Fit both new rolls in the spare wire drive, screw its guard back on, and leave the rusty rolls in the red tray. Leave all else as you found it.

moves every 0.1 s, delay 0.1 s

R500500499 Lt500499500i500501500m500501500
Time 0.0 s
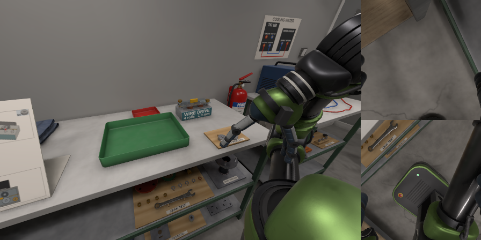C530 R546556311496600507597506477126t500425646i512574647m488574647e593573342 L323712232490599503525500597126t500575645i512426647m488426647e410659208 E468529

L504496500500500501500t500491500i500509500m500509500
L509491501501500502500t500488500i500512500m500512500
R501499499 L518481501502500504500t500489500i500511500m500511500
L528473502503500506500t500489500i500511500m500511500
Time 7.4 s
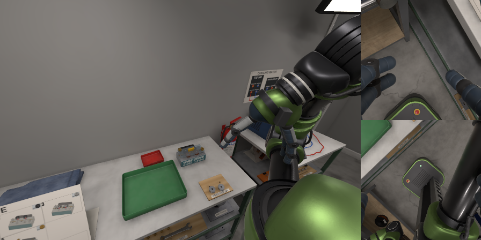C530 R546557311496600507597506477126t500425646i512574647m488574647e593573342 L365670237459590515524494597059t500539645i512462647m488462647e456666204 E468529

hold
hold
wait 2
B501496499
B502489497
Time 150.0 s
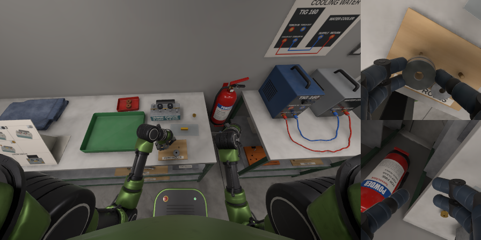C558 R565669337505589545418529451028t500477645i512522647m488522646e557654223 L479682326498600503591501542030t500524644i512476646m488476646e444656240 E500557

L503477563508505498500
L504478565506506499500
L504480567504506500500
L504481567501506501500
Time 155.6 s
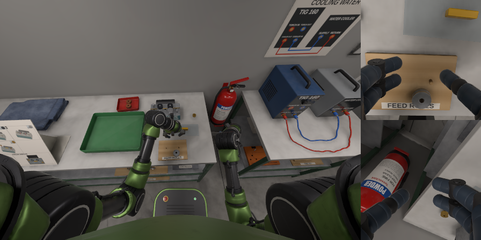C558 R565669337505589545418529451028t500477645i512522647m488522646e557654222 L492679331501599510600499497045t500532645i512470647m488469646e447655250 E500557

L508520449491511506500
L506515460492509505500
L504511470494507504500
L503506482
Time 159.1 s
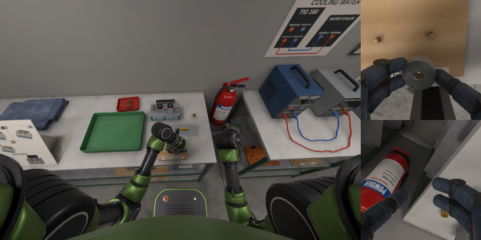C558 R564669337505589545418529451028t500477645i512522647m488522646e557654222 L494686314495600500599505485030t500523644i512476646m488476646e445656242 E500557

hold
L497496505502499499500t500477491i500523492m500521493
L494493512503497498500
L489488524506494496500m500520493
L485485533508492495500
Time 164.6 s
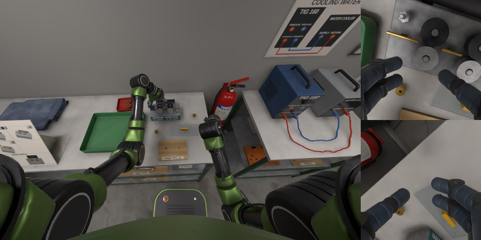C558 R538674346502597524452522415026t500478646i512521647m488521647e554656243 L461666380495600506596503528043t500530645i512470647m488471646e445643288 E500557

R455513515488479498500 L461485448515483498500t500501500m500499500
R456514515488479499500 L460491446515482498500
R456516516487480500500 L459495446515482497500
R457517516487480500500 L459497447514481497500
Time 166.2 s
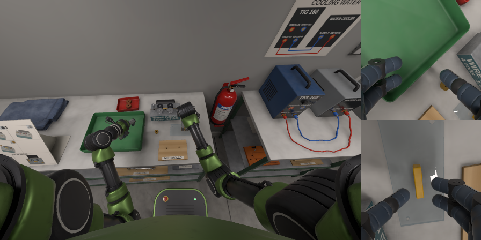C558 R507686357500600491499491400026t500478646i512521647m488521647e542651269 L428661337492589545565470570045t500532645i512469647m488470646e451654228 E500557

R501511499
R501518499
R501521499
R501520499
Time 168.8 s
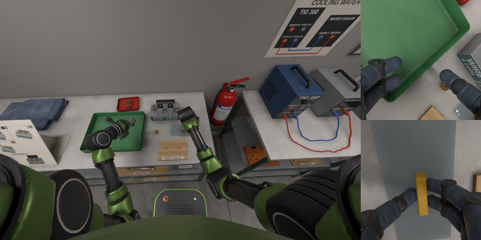C558 R507694357500600491499491400006t500489645i512513647m488512647e543651267 L428661337492589545565470570045t500532645i512469647m488470646e451654228 E500557

R501476500t500525486m500478490
R501466500
R498456501
R489450510500499500500
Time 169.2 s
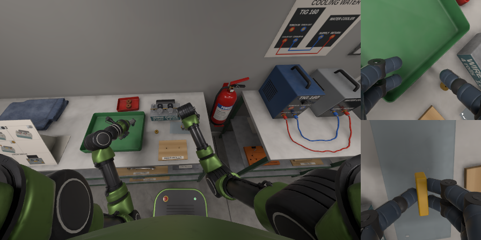C558 R507684358500600491498491400006t500489645i512512646m488512647e542650269 L428661337492589545565470570045t500532645i512469647m488470646e451654228 E500557

R478449520499498500500
R468453531499497500500
R462459538498497500500 L500499500
R457465542498497500500
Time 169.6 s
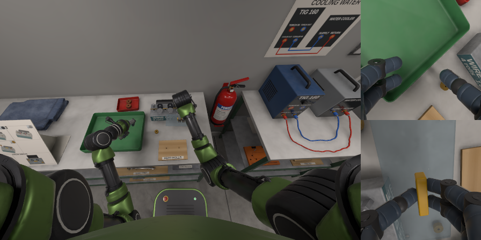C558 R499669366500600490501490400006t500489645i512512646m488512647e535644282 L428661337492589545565470570045t500532645i512469647m488470646e451654228 E500557

R455469543
R453475544499498500500
R454481545499498500500
R457493541
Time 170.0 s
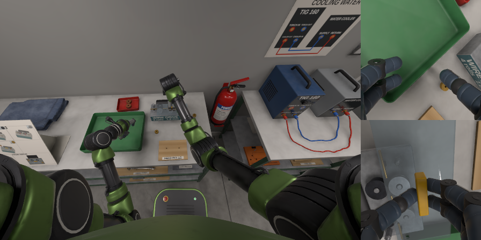C558 R484661381501599488504488401006t500489645i512512646m488512647e524630298 L428661337492589545565470570045t500532645i512469647m488470646e451654228 E500557

R464505535500498501500
R477515522
R489518511
R497514503
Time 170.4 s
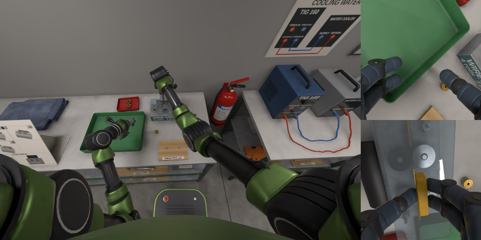C558 R474664390501599487505487401006t500489645i512512646m488512647e518619306 L428661337492589545565470570045t500532645i512469647m488470646e451654227 E500557

hold
hold
hold
R501500499
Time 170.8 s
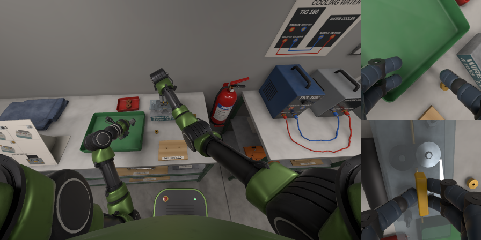C558 R474666390501599487505487401006t500489645i512512646m488512647e518619306 L428661337492589545565470570045t500532645i512469647m488470646e451654228 E500557

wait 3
R502499499
Rt500524487i500479490m500478489
hold
hold
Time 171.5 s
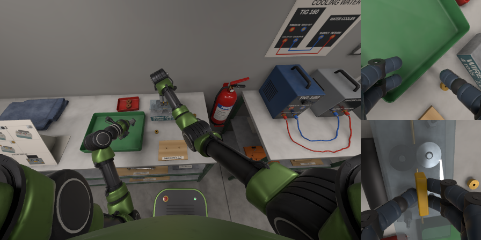C558 R474666391501599488505488401006t500489645i512512646m488512647e518619306 L428661337492589545565470570045t500532645i512469647m488470646e451654228 E500557

R501501498500499500500
R502504497
R502504497501499500500
R501502498501499500500
hold
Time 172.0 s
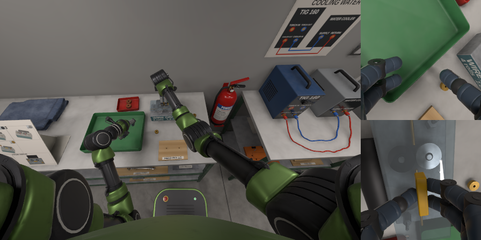C558 R474668390501599488506488401006t500489645i512512646m488512647e518620305 L428661337492589545565470570045t500532645i512469647m488470646e451654228 E500557

R501499499
hold
hold
R501503499
R501507499
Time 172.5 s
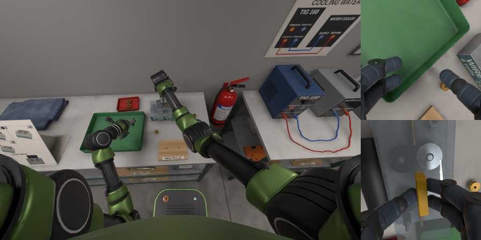C558 R474668390501599488507488401006t500489645i512512646m488512647e518620305 L428661337492589545565470570045t500532645i512469647m488470646e451654228 E500557

R501509499
R501509499
R501508499
R501508499
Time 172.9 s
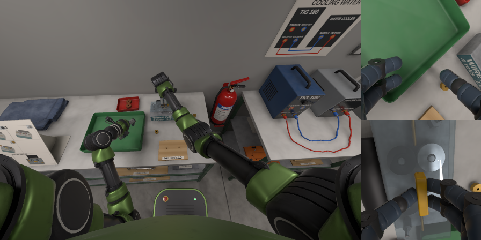C558 R474671390501599488507488401006t500489645i512512646m488512647e518620305 L428661337492589545565470570045t500532645i512469647m488470646e451654228 E500557

R501508499
R501508499
hold
hold
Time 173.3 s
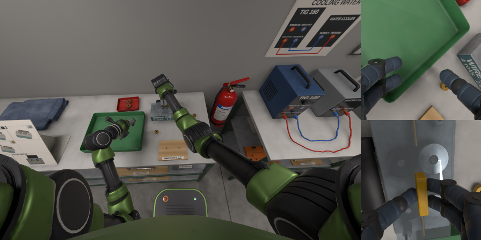C558 R474674390501599488507488401006t500489645i512512646m488512647e518621305 L428661337492589545565470570045t500532645i512469647m488470646e451654228 E500557

hold
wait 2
Rt500512494i500489495m500488495 L506503502497500500500t500495500i500506500m500504500
Rt500499500i500499500m500499500 L512507505494500499500
Rt500499500i500501500m500501500 L522513510490500499500t500495500m500504500
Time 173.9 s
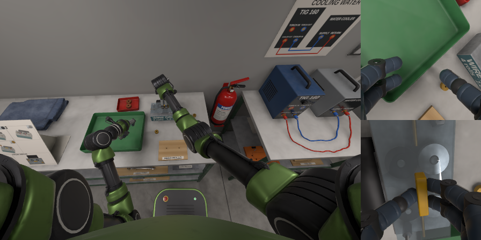C558 R474674390501599488507488401007t500489645i512513646m488512647e518621305 L428662338492590544565471570040t500529645i512472647m488471646e450655229 E500557

R501498499t500498500i500503500m500503500 L531519514486500499500t500497499i500503499
R501492499t500497500i500504500m500504500 L539526519482499499500t500489497i500509498m500508499
R501484499t500492500i500508500m500508500 L544532522479499499500t500498500i500502500m500501500
R501474499502500501500t500488500i500509500m500510500 L547537523478498498500t500502501i500498500
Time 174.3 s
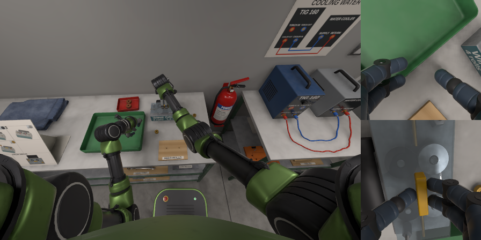C558 R474673390501599488507488401014t500485645i512516647m488516647e518621305 L438669342493596529564483574026t500521644i512479646m488477646e446655238 E500557

R503468499505503502500t500491500 L548539523478498498500i500496501m500498501
R508468502510516504500 L545538520480497498500
R514473505513531506500 L539534518483497499500
R519481509515545509500 L530527513487498499500
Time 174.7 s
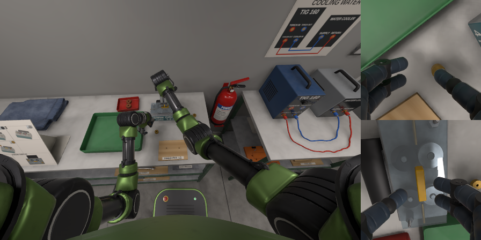C558 R475664391498600495498495400032t500475645i512524647m488525647e520624302 L453682349494600504562500578032t500525645i512476647m488475647e445655253 E500557

R522490510516553511500 L522520510491499499500
R523495511515556513500 L513512505494499499500
R523499510514557516500
R523501510512557519500
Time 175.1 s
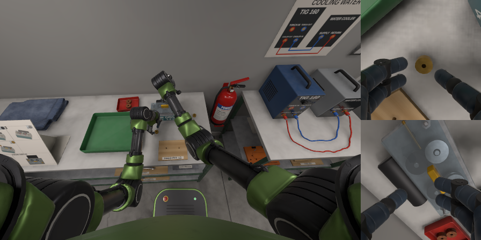C558 R481661395488598516443507418033t500475645i512524647m488525647e521628298 L460689352495600493561509579032t500525645i512476647m488475647e446654259 E500557

R524503508511557521500
R524503508509556523500
R524504506507556525500
R524506505505555527500
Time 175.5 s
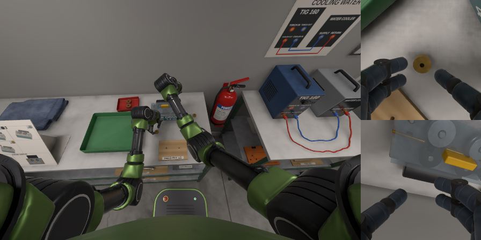C558 R489661398482591538405494468033t500475645i512524647m488525647e524629298 L460689352495600492561509579032t500525645i512476647m488475647e446654259 E500557

R524507503504554529500
R524507501502553531500
R524507500500552532500
R524507499498551534500
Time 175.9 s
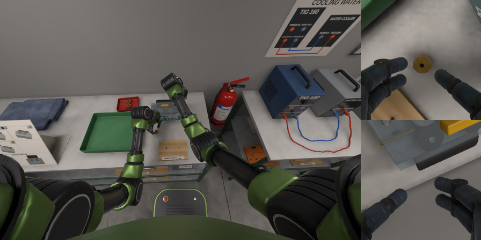C558 R496664400481582553411463526033t500475645i512524647m488525647e528631299 L460689352495600492561509579032t500525645i512476647m488475647e446654259 E500557

R524508498496551534500
R524509496495551535500
R524510495493550535500
R524510493491550534500
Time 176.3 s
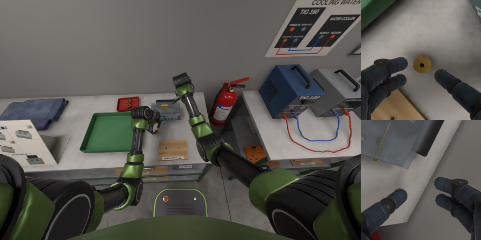C558 R503667400483577561459438567033t500475645i512524647m488525647e535634298 L460689352495600493561509579032t500525645i512476647m488475647e446654259 E500557

R523510492488550533500
R523510490485550532500
R522511489483551530500
R522512488481552527500
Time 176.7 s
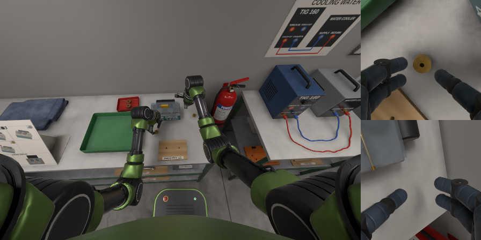C558 R511670397489580559525445580033t500475645i512524647m488525647e542637296 L460689352495600493561509579032t500525645i512476647m488475647e446654259 E500557

R521512487479552524500
R520513486477553521500
R519515485476554518500
R519516484476555514500
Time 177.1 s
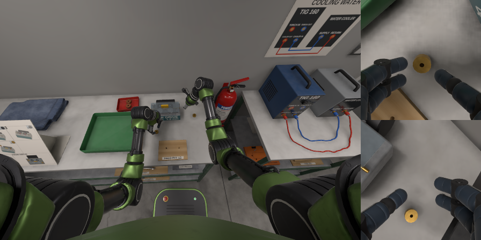C558 R518675393497590543579476557033t500475645i512524647m488525647e547638295 L460689352495600493561509579032t500525645i512476647m488475647e446654259 E500557

R518518484476554510500
R517521484477551505500
R514524486479544502500
R509525489482531499500
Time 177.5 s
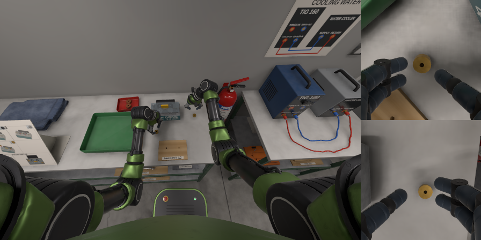C558 R524681388505599516600494505033t500475645i512524647m488525647e549639295 L460689352495600493561509579032t500525645i512476647m488475647e446654259 E500557

R505522494486517498500
R502515497491507498500
hold
hold
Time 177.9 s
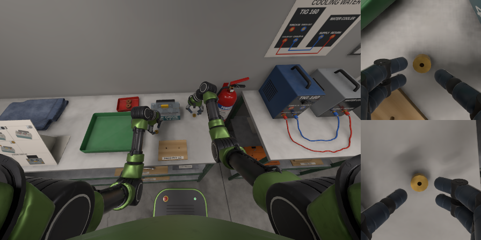C558 R526688386508600499599492485033t500475645i512524647m488525647e548636298 L460689352495600493561509579032t500525645i512476647m488475647e446654259 E500557

hold
R500499499
hold
R500501500 L500502499
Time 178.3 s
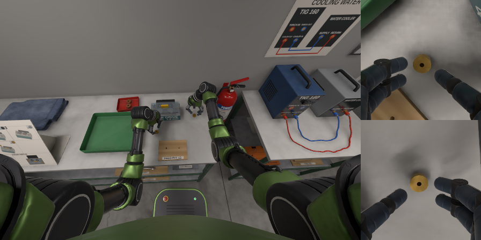C558 R526689386509600499598491485033t500475645i512524647m488525647e548636298 L460689352495600493561509579032t500525645i512476647m488475647e446654259 E500557

R500505501 L501506499501500500500
R500511501 L501511498
R500516500 L501515498
R500517499 L500517498
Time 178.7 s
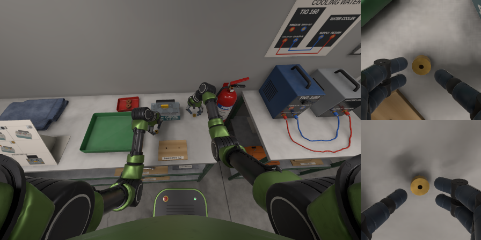C558 R526692386509600499598491485033t500475645i512524647m488525647e548636298 L460692352495600493561508579032t500525645i512476647m488475647e446654258 E500557

R500515498 L500515499
R500511499 L500511499
hold
hold
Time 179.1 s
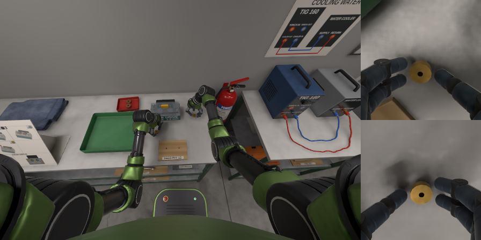C558 R526696386509600498598491485033t500475645i512524647m488525647e548636298 L460696352495600493561508579032t500525645i512476647m488475647e446654257 E500557

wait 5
R499499499
hold
hold
R500499499
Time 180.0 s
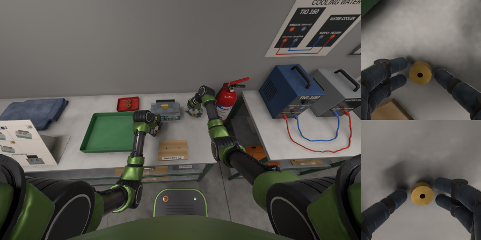C558 R525696386509600499598491485033t500475645i512524647m488525647e548636298 L460696352495600493561508579032t500525645i512476647m488475647e446654257 E500557

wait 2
Rt500505500i500495500m500494500 L500499499500500501500t500496500i500505500m500505500
R501499499
Rt500505500i500495500m500494500 Lt500496500i500505500m500506500
Rt500505500i500495500m500494500 Lt500496500i500505500m500506500
Rt500504499i500497499m500496499 Lt500496500i500504500
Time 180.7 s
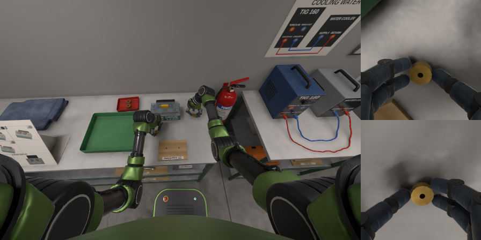C558 R525696386509600499598491485023t500480645i512519647m488519647e548636298 L460696352494600493561509579023t500521645i512481647m488481647e446654257 E500557

Rt500515494i500489496m500488495 Lt500495498i500504498m500504498
Rt500523488i500483492m500481491 Lt500483492i500514494m500513494
Rt500522489i500484493m500482492 Lt500473486i500521490m500521490
Rt500521491i500484494m500481493 Lt500475488
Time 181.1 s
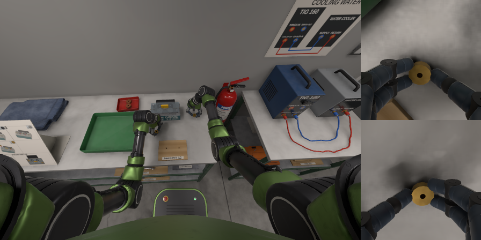C558 R526696386509600499598491485017t500483644i512516645m488517646e548636298 L460696352494600493561509579017t500518644i512483646m488484646e446654257 E500557

Rt500517493i500486495m500483494 Lt500475487i500522490m500522490
Rt500518492i500485494m500482493 Lt500474487i500523490
hold
R500497499t500517493i500485495 L500497499m500523490
R500490499e500490502 L500491499e500491502
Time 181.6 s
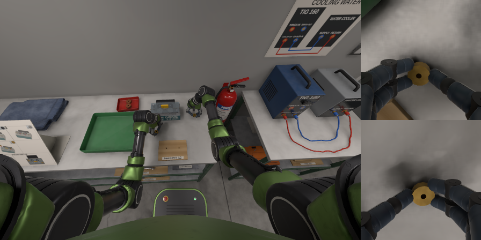C558 R526696386509600499598491485017t500483644i512517646m488518646e548636298 L460696352494600493561509579016t500517643i512483646m488484646e446654257 E500557

R500481499e500481502 L500481500e500482503
R500472498e500474502 L500472500e500474503
R500467498e500471502 L500468499e500472503
R500467498e500471502 L500468499e500472503
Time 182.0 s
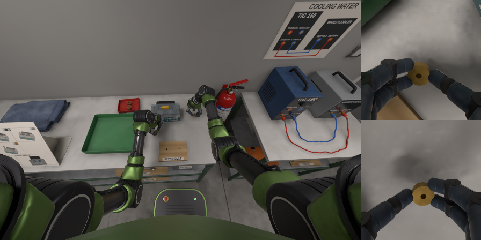C558 R525695386509600499598491485017t500483644i512516646m488518646e548636298 L460695352494600493561509579016t500517643i512484646m488484646e446654257 E500557

R500472499t500516494i500486495m500483494e500471502 L500472499e500472502
R500481499e500474503 L500481499e500476501
hold
hold
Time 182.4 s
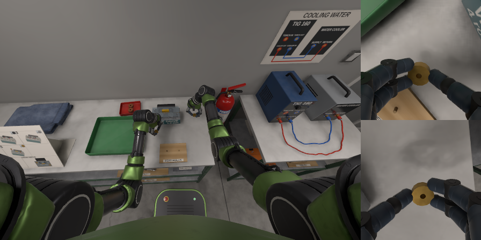C558 R525696386509600499598491485017t500483644i512516646m488517646e548636298 L460696352494600493561509579016t500517643i512484646m488484646e446654257 E500557

Rt500516493i500488495m500485494
Rt500515494
Ri500489496m500486495
hold
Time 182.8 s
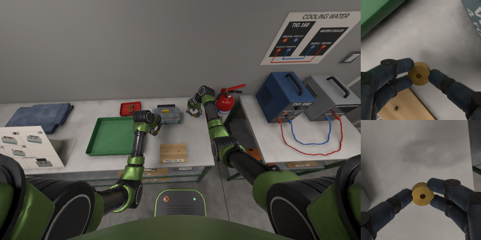C558 R525696386509600499598491485017t500483644i512516646m488517646e548636298 L460696352494600493561509579016t500517643i512484646m488484646e446654257 E500557

R499497498500498500500 L501497499
R494493498500493501500 L501492500
R486487496500487501500 L500484503
R475479494500477501500 L499476512500498500500
R464471492500468501500 L498470522500496500500
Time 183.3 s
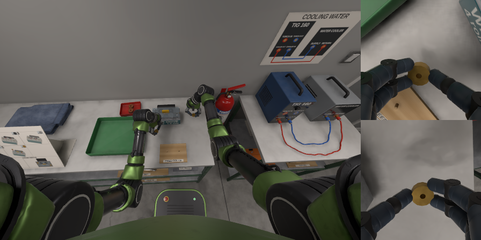C558 R522693385508600500600492498017t500483644i512516646m488517647e547635299 L460693353494600493560509579016t500517643i512484646m488484646e446654259 E500557

R454464491500459500500 L496467536500493500500
R448462490500454500500i500488496m500485494 L495467546500492500500
R447466489500453500500t500518493i500486495m500483493 L494470554500490500500
R451475490500456500500t500520491i500485494m500482492 L494473557500490500500
